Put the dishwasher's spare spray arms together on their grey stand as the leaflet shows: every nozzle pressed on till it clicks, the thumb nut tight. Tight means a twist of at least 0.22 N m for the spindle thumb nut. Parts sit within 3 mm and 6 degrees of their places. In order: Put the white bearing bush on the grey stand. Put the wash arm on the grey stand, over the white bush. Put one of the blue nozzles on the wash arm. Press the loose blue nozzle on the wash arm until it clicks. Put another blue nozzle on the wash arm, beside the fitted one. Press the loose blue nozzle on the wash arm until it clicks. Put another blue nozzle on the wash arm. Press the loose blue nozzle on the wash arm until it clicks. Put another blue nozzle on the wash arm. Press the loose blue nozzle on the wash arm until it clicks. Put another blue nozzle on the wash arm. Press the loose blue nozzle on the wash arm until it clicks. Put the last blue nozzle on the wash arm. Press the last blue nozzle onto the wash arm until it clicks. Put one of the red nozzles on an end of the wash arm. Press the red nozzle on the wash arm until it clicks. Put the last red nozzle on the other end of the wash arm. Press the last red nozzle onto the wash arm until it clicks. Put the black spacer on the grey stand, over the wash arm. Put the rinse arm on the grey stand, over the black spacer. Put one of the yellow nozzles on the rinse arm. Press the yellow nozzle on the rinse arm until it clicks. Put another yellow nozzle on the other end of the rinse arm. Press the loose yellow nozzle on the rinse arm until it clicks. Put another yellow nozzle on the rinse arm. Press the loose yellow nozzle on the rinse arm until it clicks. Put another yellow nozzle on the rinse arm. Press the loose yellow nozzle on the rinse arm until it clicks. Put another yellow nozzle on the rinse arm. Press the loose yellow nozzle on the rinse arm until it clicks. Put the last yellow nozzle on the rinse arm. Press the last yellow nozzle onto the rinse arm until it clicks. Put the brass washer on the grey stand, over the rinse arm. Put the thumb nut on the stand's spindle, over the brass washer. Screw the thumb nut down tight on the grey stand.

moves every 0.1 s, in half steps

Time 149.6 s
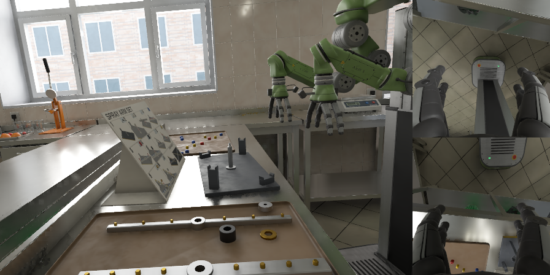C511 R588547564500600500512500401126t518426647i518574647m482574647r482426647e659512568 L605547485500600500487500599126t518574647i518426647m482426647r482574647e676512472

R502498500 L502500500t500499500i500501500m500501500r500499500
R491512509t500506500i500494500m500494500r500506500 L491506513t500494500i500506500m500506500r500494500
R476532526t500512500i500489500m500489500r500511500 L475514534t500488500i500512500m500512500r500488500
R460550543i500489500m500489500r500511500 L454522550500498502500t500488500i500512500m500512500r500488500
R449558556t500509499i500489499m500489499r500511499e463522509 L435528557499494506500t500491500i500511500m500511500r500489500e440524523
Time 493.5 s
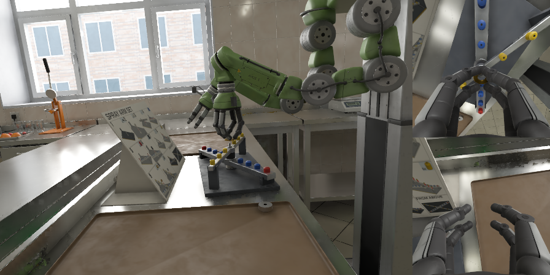C511 R489544553440579507512500599035t518475647i518525647m482526647r482475647e596529550 L522548484500600500587500549000t519504646i518493647m482491647r482512647e591512462

hold
hold
hold
L502500496
hold
hold
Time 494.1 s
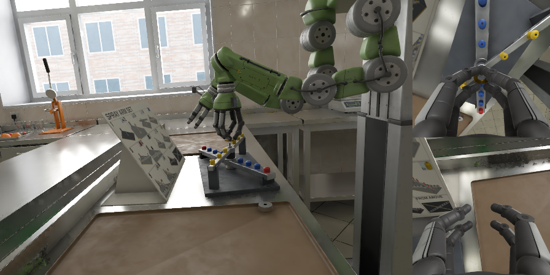C511 R489544553440579507512500599035t518475647i518525647m482526647r482475647e596529550 L522548483500600500587500549000t519504646i518493647m482491647r482512647e591512462

L502498500
hold
L502502500
L502510498
L504516498
L504518498
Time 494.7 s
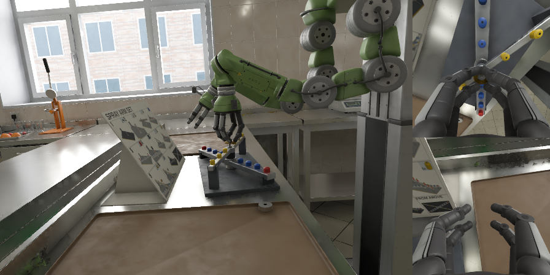C511 R489544553440579507512500599035t518475647i518525647m482526647r482475647e596529550 L522551483500600500587500549000t519504646i518493647m482491647r482512647e591514462

L502516498
L502512500
L502510500
L502510500
L502510500
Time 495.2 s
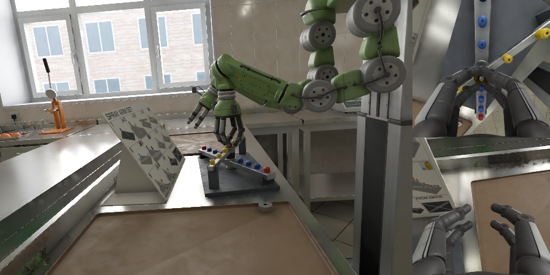C511 R489544553440579507512500599035t518475647i518525647m482526647r482475647e596529550 L522554483500600500587500549000t519504646i518493647m482491647r482512647e592517461

L502510498
L504508498
hold
L504506498500500498500
hold
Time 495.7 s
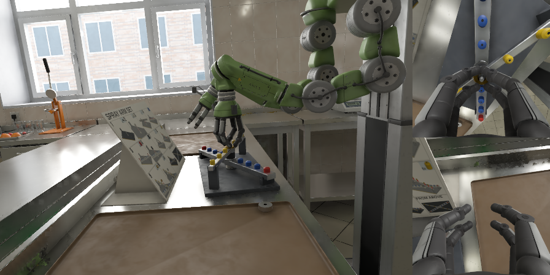C511 R489544553440579507512500599035t518475647i518525647m482526647r482475647e596529550 L522554483500600500587500549000t519504646i518493646m482491646r482512647e592518461

hold
Lt500504499i500497500m500497500r500503500
hold
hold
Lt500505500i500497500m500497500r500503500
Lt500506500m500497499r500503499
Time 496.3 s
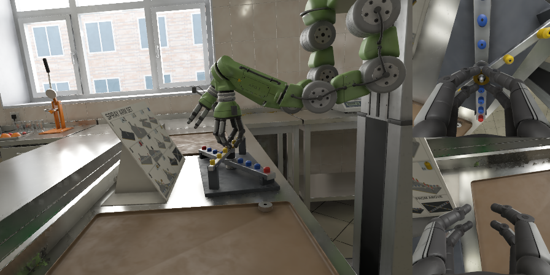C511 R489544553440579507512500599035t518475647i518525647m482526647r482475647e596529550 L522555483500600500587500549002t519509645i518491646m482489646r482515647e592518461

Lt500507501i500497500
Lt500508501i500497499m500497499r500503499
Lt500508501m500496500r500505500
Lt500508501i500497500m500495501r500506501
Lt500508501i500496500m500495501r500506501
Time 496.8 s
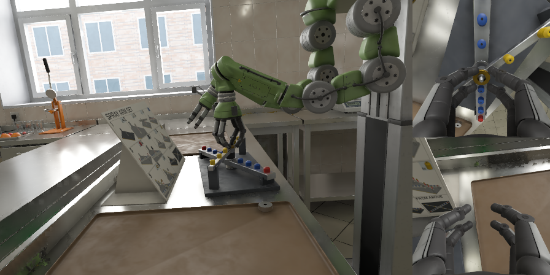C511 R489544553440579507512500599035t518475647i518525647m482526647r482475647e596529550 L522555483500600500587500549017t519520646i518488645m482484645r482520646e592518461

Li500495501m500495501r500506501
Lt500503500i500495501m500495500r500506501
Lt499500500i500490502m500494501r500501500
Lt499504500i500486502m500490501r500505500
Li500488501
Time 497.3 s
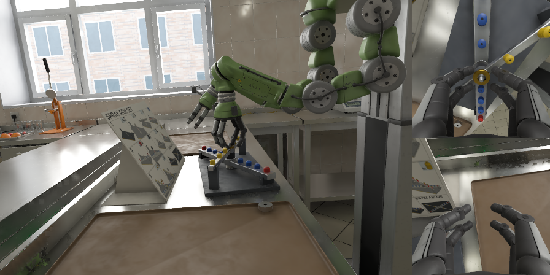C511 R489544553440579507512500599035t518475647i518525647m482526647r482475647e596529550 L522555483500600500587500549032t519526647i518478646m482476647r482526647e592518461

L502496500m500494500
L502492498
L500474494
L499456482500504500500
L503460450500510500500
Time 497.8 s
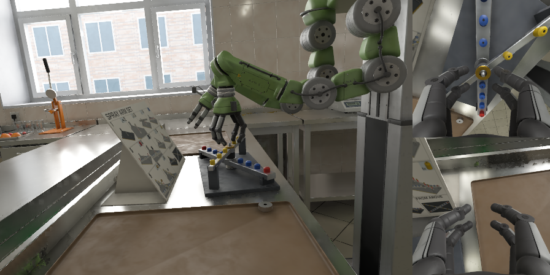C511 R489544553440579507512500599035t518475647i518525647m482526647r482475647e596529550 L522550481500600500588500548043t518529647i518470647m482470647r482530647e591514461

L507476419500516500500
L510490401500518500500
L514500395500520500500
Re498502500 L516508395500520500500e522492471
L516512397498520498500
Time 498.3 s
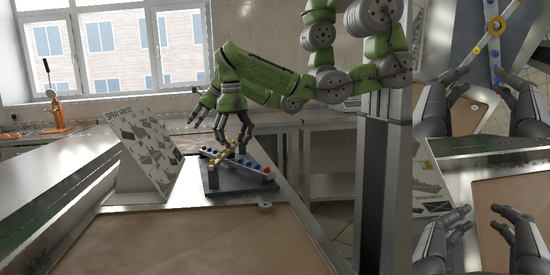C511 R489544553440579507512500599035t518475647i518525647m482526647r482475647e596529550 L524548456500600501595500533043t518529647i518470647m482470647r482530647e597511452

L516516399498520498500
L516520399498520500500
L518522401498518500500
L520524401498518500500
L522528403498518500500
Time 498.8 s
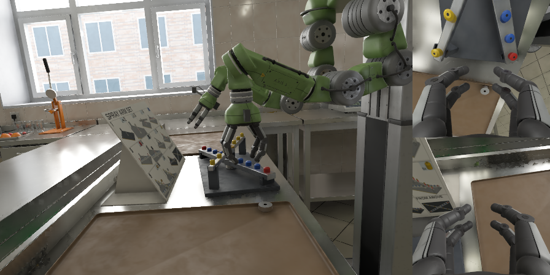C511 R489544553440579507512500599035t518475647i518525647m482526647r482475647e596529550 L529553428500600501599500515043t518529647i518470647m482470647r482530647e601512446

L523532407498518500500
L523536413498516500500
L524540425498514500500
L523540449498510500500
L520536469498506500500
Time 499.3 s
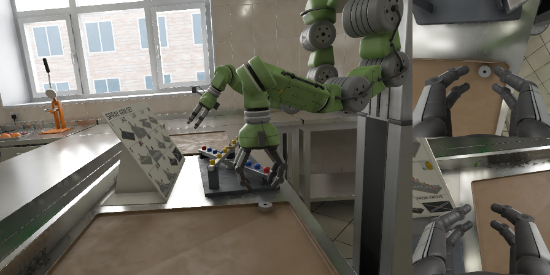C511 R489544553440579507512500599035t518475647i518525647m482526647r482475647e596529550 L534564406501600501600499501043t518529647i518470647m482470647r482530647e602516440

L513522487
hold
hold
hold
hold
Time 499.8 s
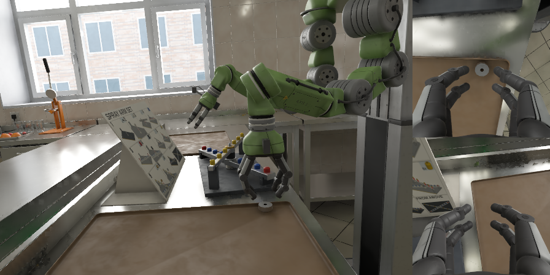C511 R489544553440579507512500599035t518475647i518525647m482526647r482475647e596529550 L536567405501600500600499500043t518529647i518470647m482470647r482530647e603518440

hold
hold
L502498502
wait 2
Re494508500 L504518500500502500500
L506538498
L504542498
L502532498500500502500
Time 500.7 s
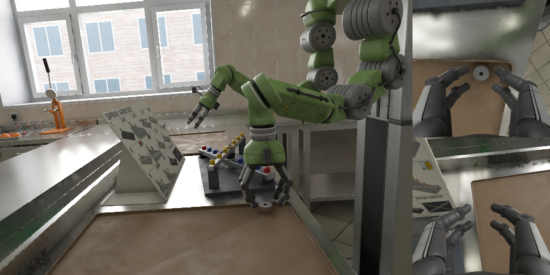C511 R489544553440579507512500599035t518475647i518525647m482526647r482475647e595530550 L536572404501600500600499499043t518529647i518470647m482470647r482530647e603522440

L502522500
L504512502
L502506502
L502502502
hold
hold
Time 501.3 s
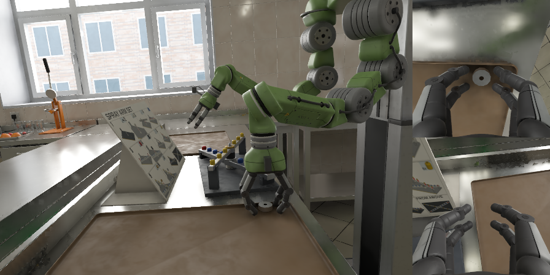C511 R489544553440579507512500599035t518475647i518525647m482526647r482475647e595530550 L536577404500600500600500499043t518529647i518470647m482470647r482530647e604523441

Lt500493500i500506500m500506500r500494500
Lt500488500i500511500m500512500r500488500
Lt500487500i500512500m500512500r500487500
Lt500494500i500511500m500511500r500489500
Li500506500m500506500
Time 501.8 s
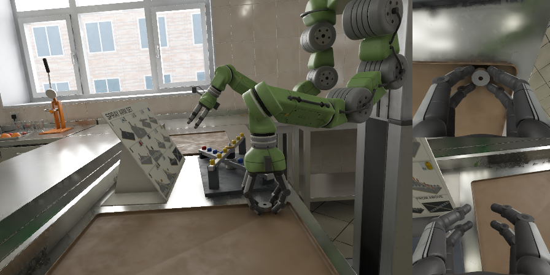C511 R489544553440579507512500599035t518475647i518525647m482526647r482475647e595530550 L536577404500600500600500499022t518518647i518481647m482483647r482517647e604523441

Lt500493497i500509497m500508497r500492497
Lt500480492i500524489m500522489r500478489
Lt500472486i500535480m500532481r500468480
Lt500479490i500527486m500521488r500478488
Lt499489495i500516493m500510495r500489495
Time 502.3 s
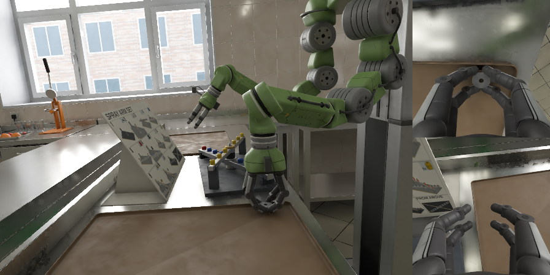C511 R489544553440579507512500599035t518475647i518525647m482526647r482475647e595530550 L536577404500600500600500499005t521509644i518488644m482492643r482508643e604524441

Lt498496498i500510496m500506498r500493498
Lt498497499i500508497m500503499r500496499
Lt498498499i500506498m500502500r500497499
L500484504t498498499i500504498m500501500r500498499
L498462508500498500500t498499499i500503499m500499500r500499499
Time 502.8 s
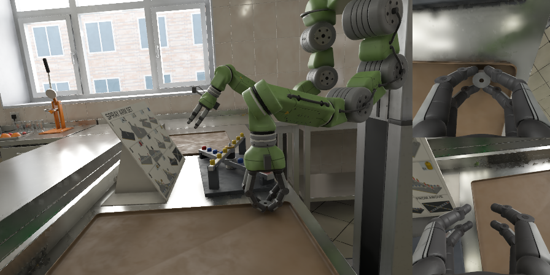C511 R489544553440579507512500599035t518475647i518525647m482526647r482475647e595530550 L536575405500600500600500499009t520512645i518487645m482490644r482510644e604523441

L494448528500494500500i500503499
L485448559500488500500
L479452583500484500500t499495498i500508497m500505498r500495498
L477454593500482500500t499491496i500514494m500511495r500489495
L477456593500482500500t499489495i500516492m500513494r500487494
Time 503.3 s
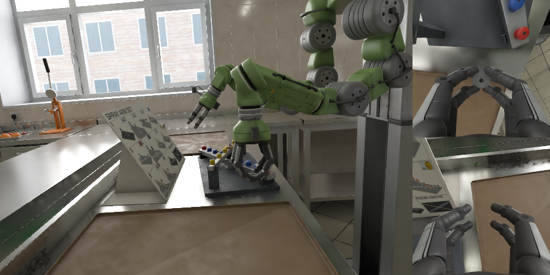C511 R489544553440579507512500599035t518475647i518525647m482526647r482475647e595530550 L531562424500600499599500512008t520511645i518487645m482491643r482510643e603519445

L479458595502482500500t499490496i500515493m500511495
L479460595502484500500t499492496i500513494m500510496r500489495
Re498502500 L481460595502486500500m500509497r500490496e481476521
L482462597502486500500t498493497i500511495m500508497e477476521
Re498502500 L482466599502486500500m500507497r500491496e475480523
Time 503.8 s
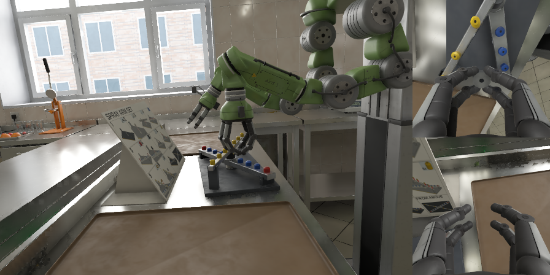C511 R489544553440579507512500599035t518475647i518525647m482526647r482475647e595530550 L525551450500600499596500526007t520511645i518487644m482491643r482510644e599514450

L484468599502488500500i500511496
L486470599502488500500t498494497i500510496r500492497
L490478599502490500500m500506497
L493486595502492502500i500509496r500493497
L501496582500494502500
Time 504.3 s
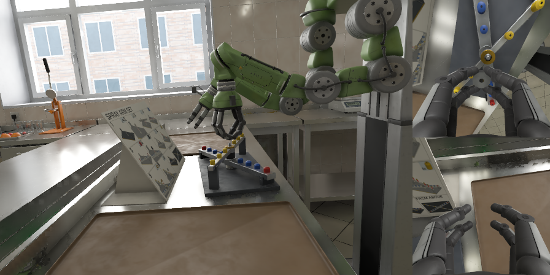C511 R489544553440579507512500599035t518475647i518525647m482526647r482475647e595531550 L522546477500600500593500536008t520511645i518487645m482491643r482510644e592511458

L506508562500496500500i500511495m500507497r500491496e493504520
L508512538502498500500t499492497i500512495m500508497r500490496e497504512
L505504516m500509496e498506504
Li500513495r500489496e498504500
L502498498i500512495r500490496
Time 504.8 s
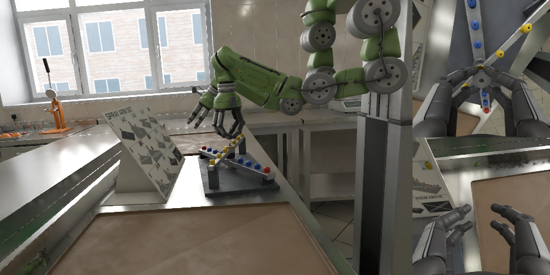C511 R489544553440579507512500599035t518475647i518525647m482526647r482475647e595531550 L523548484500600500593500537007t520511645i518487645m482491643r482510644e591512462

Lt498494497i500510496m500507497r500492497
Lt498495497i500509496m500505498r500494497
Lt498496498i500507497m500503499r500495498
L502500498t499496498
Lt499494498i500510496m500506498r500492497
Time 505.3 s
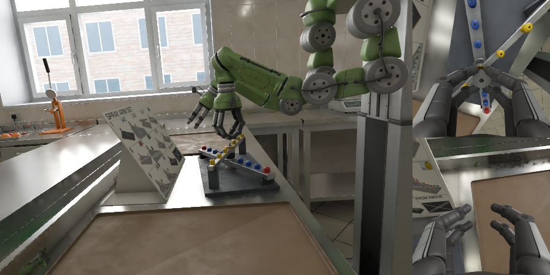C511 R489544553440579507512500599035t518475647i518525647m482526647r482475647e595531550 L523548484500600500593500537008t520511645i518487645m482490644r482510644e592512462

L502498498t499492497i500512495m500509496r500490496
hold
Lt498493497m500508496r500491496
L502500500t498495498i500509497m500505498r500494498
L502508500t498496498i500508497m500504498r500495498
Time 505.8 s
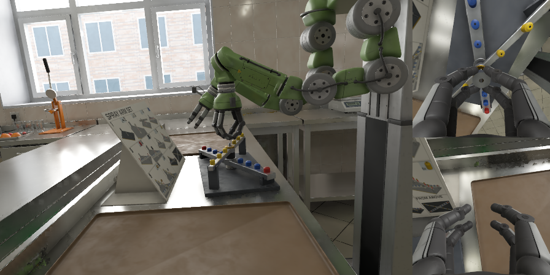C511 R489544553440579507512500599035t518475647i518525647m482526647r482475647e595531550 L522548484500600500593500537008t520511645i518487645m482491643r482510644e591512462

L502514500t498497498i500507497m500503499r500496498
L502516498i500506497m500503499
L502514498
L502510500t499493497i500510496m500507497r500492497
L502510500t499490495i500515493m500512494r500487494
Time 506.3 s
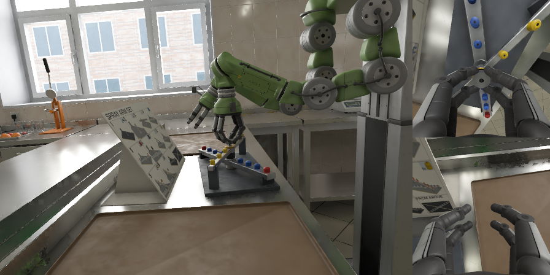C511 R489544553440579507512500599035t518475647i518525647m482526647r482475647e595531550 L522552483500600500593500537009t520511645i518487644m482490644r482510644e592515461

Lt499489495i500518492m500514493r500485493
Li500517492
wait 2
L502500502500544500500
L502500502500588500500
L504500502500602500500
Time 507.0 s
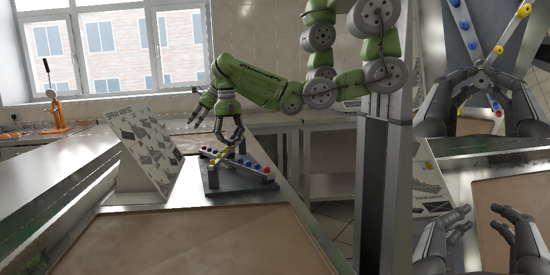C511 R489544553440579507512500599035t518475647i518525647m482526647r482475647e595531550 L522553483500600500600500506007t520510644i518487644m482491643r482509643e592515461

L504500502500604500500i500516493m500512494r500487494
L504500502500606500500
L504500502500606500500
L504500502500606500500t498492497i500515494m500511495r500488495
L504500502500606500500
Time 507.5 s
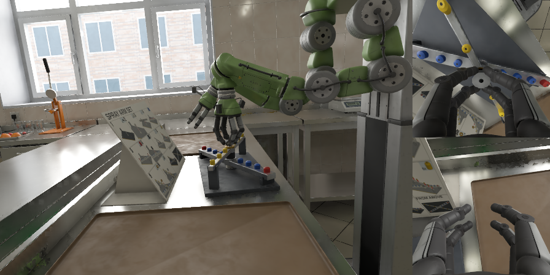C511 R489544553440579507512500599035t518475647i518525647m482526647r482475647e595531550 L522553483500600500560500420007t520510644i518487644m482491643r482509643e594510461

L504500502500604500500e500496500
L506500500500606500500i500514494m500510496r500489495
Re496498500 L506500500500606500500t498493497i500512495m500509497r500490496e498502500
L506500500500606500500t499494498i500511496m500507497r500492497e498504502
L506500500500604500500t499495498i500510496m500506497r500493497e498504502
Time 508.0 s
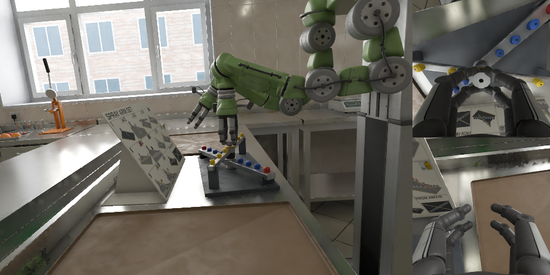C511 R489545553440580507512500599035t518475647i518525647m482526647r482475647e595531550 L522553484500600500467500406007t520510645i518487645m482491644r482510644e594509461

L506500500500604500500t499496498i500508497m500505498r500494498e500500502
L506500500498606500500t498497498i500507497m500503498r500496498e500500500
L504500498498606500500t498498499i500506498m500502499r500496499e500500500
L504500498500606500500e500500500
L504500498500604500500t499494497i500510496m500507497r500492496e498500500
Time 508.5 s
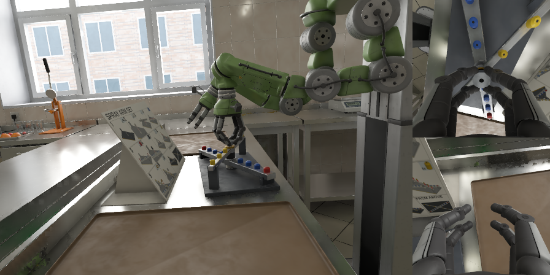C511 R489544553440579507512500599035t518475647i518525647m482526647r482475647e595531550 L522553484500600500403500476009t520512645i518487645m482490643r482511644e594509461

L504500498500604500500t499492497i500512495m500509497r500490496e498502500
L502500498500604500500m500508497e498502500
L502500498500604500500m500508497r500490496e498500500
L502500498500604500500t498494497i500511495r500491496e498500500
L502500498500604500500t498495498i500509496m500506497r500493497e498500500
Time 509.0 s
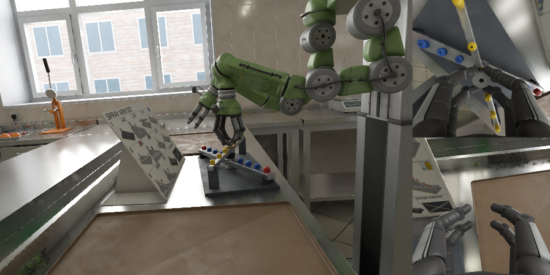C511 R489544553440579507512500599035t518475647i518525647m482526647r482475647e595531550 L523553484500600500426500567007t520510645i518487645m482491644r482510644e594509461

L502500498500604500500t498496498i500508497m500504498r500495498e498500500
L502500500500604500500t499497498i500507497m500503498e498502500
L502500500500604500500e500502500
L502500500500604500500t499495498i500509497m500505498r500494498
Re498498500 L502498500500596500500t499492497i500514494m500510496r500489495e498500500
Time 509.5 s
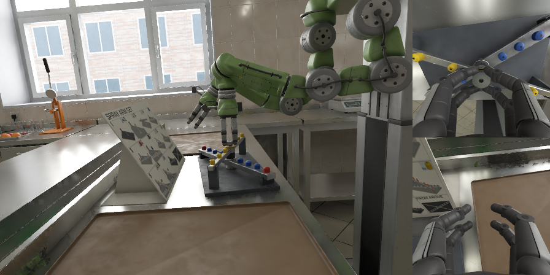C511 R489544553440579507512500599035t518475647i518525647m482526647r482475647e595531550 L523553483500600500515500599008t520511644i518487645m482490643r482510644e594508461

L502498500500560500500t498489496i500517492m500514494r500485493
L502498500500522500500
Lt498492496i500515493m500511495r500488494
Lt498494497i500512495m500508496r500491496
Lt499495498i500510496m500507497r500493497
Lt499499499i500506498m500502499r500497499
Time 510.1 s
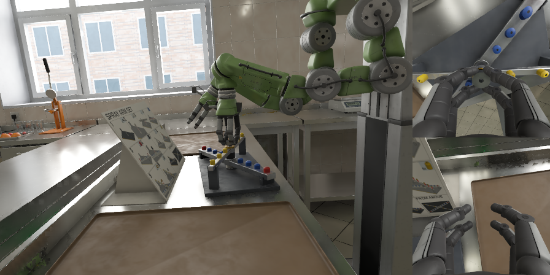C511 R489544553440579507512500599035t518475647i518525647m482526647r482475647e595531550 L523553483500600500541500591007t520510645i518487645m482491643r482510644e594509461

L502500500500498500500t499507501i500497501m500493502r500506502
Lt499512502i500491502m500487503r500512503
Lt499512502i500490502m500486503r500513503
Lt499510501i500490501m500488502r500513502
L502498500t499503501i500495501m500495501r500505501
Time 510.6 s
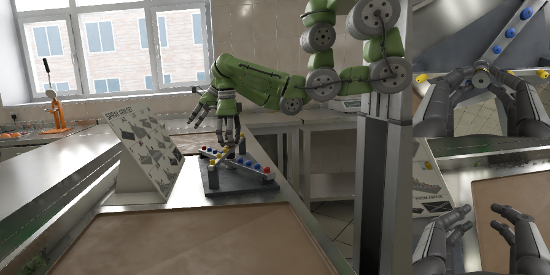C511 R489544553440579507512500599035t518475647i518525647m482526647r482475647e595531550 L522553483500600500541500591029t519523646i518478647m482478646r482522647e594509461

Lt499500500i500499500m500499500r500501500
Lm500501500
hold
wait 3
L502498500500492500500
L502498500500454500500
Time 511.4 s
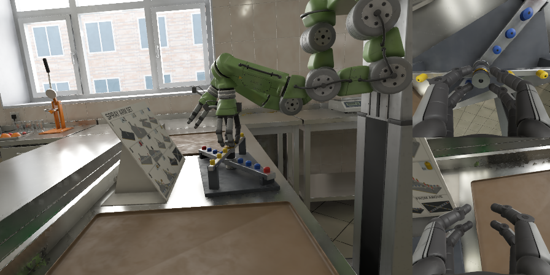C511 R489544553440579507512500599035t518475647i518525647m482526647r482475647e595531550 L522553484500600500538500592031t518523647i518476647m482477647r482523647e594509461

L502500500500416500500
L502500498500398500500
L502498498500396500500e498510500
L504498500500396500500
L504500500500394500500e498504500
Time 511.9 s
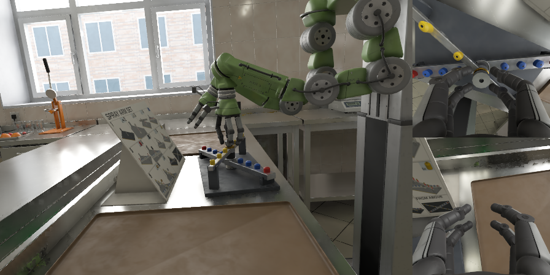C511 R489544553440579507512500599035t518475647i518525647m482526647r482475647e595531550 L522553483500600500451500587030t518523647i518476647m482477647r482523647e593513461

L502500500500394500500e498500500
L502498500500396500500e498498500
L502498500500396500500e496500500
L502498500500396500500e496500500
L502498500500396500500e498500500
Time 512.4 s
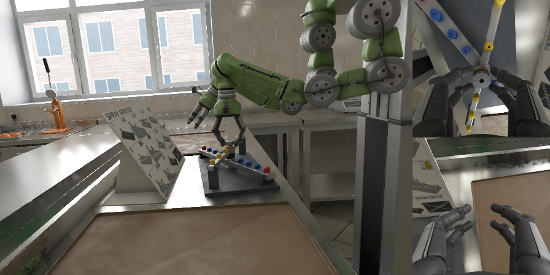C511 R489544553440579507512500599035t518475647i518525647m482526647r482475647e595530550 L523553483500600500400500507030t518523647i518476647m482477647r482523647e593513461

L502498500500394500500e498498500
L502500500500394500500e496498500
L502500500500394500500e496498500
L502498500500394500500e496498500
L502498498500396500500e496500500
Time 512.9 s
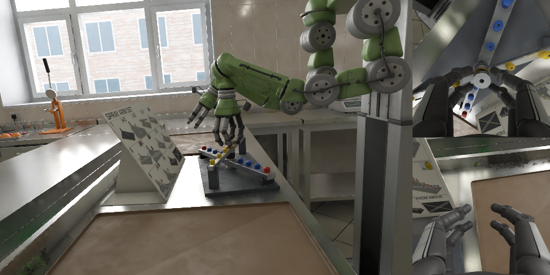C511 R489544553440579507512500599035t518475647i518525647m482526647r482475647e595530550 L522553484500600500441500420030t518523647i518476647m482477647r482523647e593513461

L502498498500396500500e498502500
L502498500500396500500e496500500
L502498500500396500500e496498500
L504500500500396500500e498500500
L504500500500394500500e500500500
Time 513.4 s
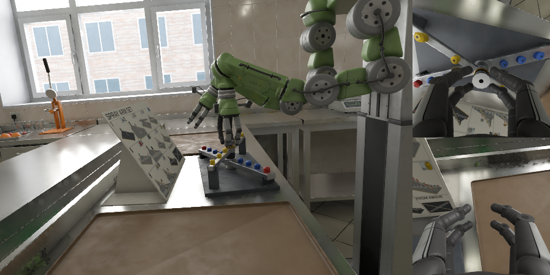C511 R489544553440579507512500599035t518475647i518525647m482526647r482475647e595530550 L523553484500600500535500406030t518523647i518476647m482477647r482523647e593513461

L502498500500394500500e496500500
L502498500500396500500e496498500
L502498498500396502500e498498500
L502498498500396502500e498500500
L502498500500394500500e496502500
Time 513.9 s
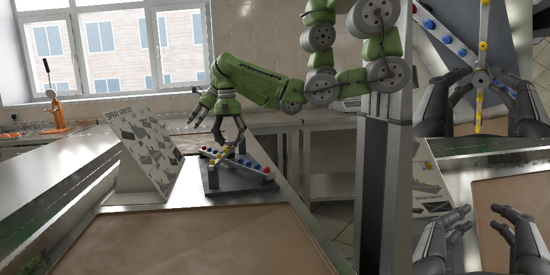C511 R489544553440579507512500599035t518475647i518525647m482526647r482475647e595530550 L523553483500600500598500478030t518523647i518477647m482477647r482523647e593513461

L502498500500394500500
L502498500500402502500
L502500500500440502500
L502500498500480500500
hold
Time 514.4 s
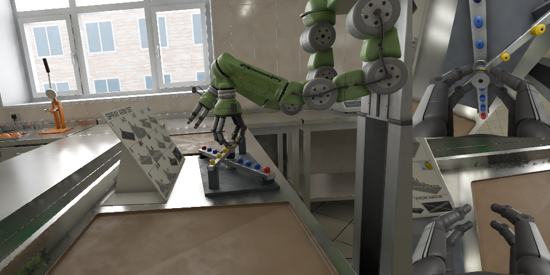C511 R489544553440579507512500599035t518475647i518525647m482526647r482475647e595530550 L522553484500600500590500544030t518523647i518477647m482477647r482523647e592515461

hold
Lt500497500i500503500m500503500r500497500
Lt500495500i500505500m500505500r500495500
Li500505500m500505500r500495500
Lt500495500i500505500m500505500r500495500
Lt500495500i500505500m500505500r500495500
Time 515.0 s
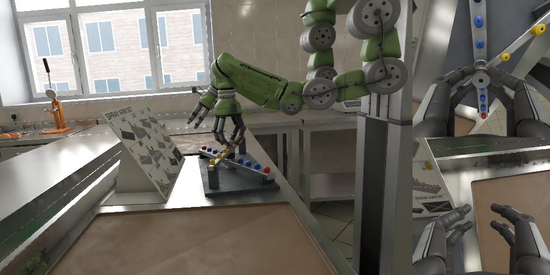C511 R489544553440579507512500599035t518475647i518525647m482526647r482475647e595530550 L522553483500600500590500544020t518518646i518481647m482482647r482518647e592515461

L502498498500510500500t500496499i500506498m500506498r500494498
Re498502500 L502498498500548500500t500486494i500520491m500520491r500479491e504484498
L502500500500586500500t500485493i500522490m500521490r500478490
L504498500500604500500t500489496i500516494m500514495r500485494
L504496500500608500500t500490496i500518493m500514495r500486494
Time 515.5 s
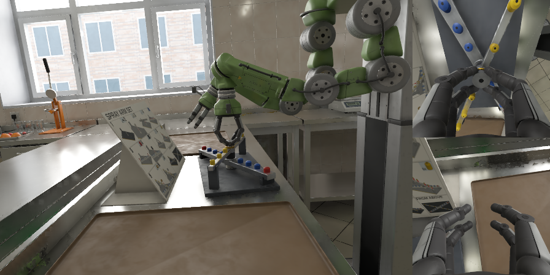C511 R489544553440579507512500599035t518475647i518525647m482526647r482475647e595531550 L522553483500600500600500490010t519512645i518486645m482489644r482510644e593512461

L504498500500610500500t499489495i500520491m500516493r500485493
L504498500500610500500i500520491
L504498500500610500500t499490495i500519492m500514493r500486494e498496500
L504498500500608500500t499492496i500516493m500512495r500488495e496504500
L504498500500608498500t499493497i500514495m500510496r500490496e496502500
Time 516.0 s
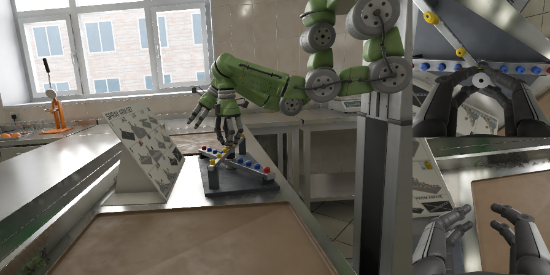C511 R489545553440579507512500599035t518475647i518525647m482526647r482475647e595531550 L522553483500600500542500409009t519512645i518486645m482490645r482511645e594510461

L504498500500610498500i500513495m500509496r500491496
Re498498500 L506498500500610500500t499493497e498498500
L506498498500608500500m500508496e500504500
L504498498500608500500t499494498m501508497r501491497e500502500
L504498498500610500500i501512495e500500500
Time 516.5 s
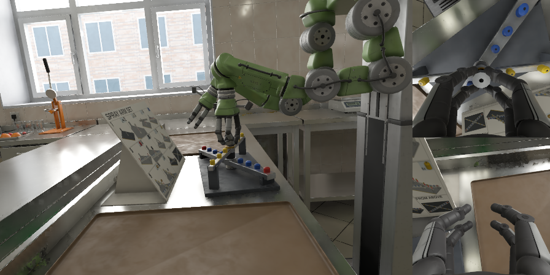C511 R489544553440579507512500599035t518475647i518525647m482526647r482475647e595531550 L522553484500600500444500417010t519512645i518486646m482489645r482511645e594509461

L504498498500610500500t499493497i501513495m501508497e500500500
L504498498498608500500t499494497i501511495m501507497r501491496e500500500
L504498498498608500500t499495498i501510497m501505498r501493497e500502500
L504498498500608500500i501508497m501504498r501494497e500500500
L502498496500610500500i501509496m501505498r501493497e500500500
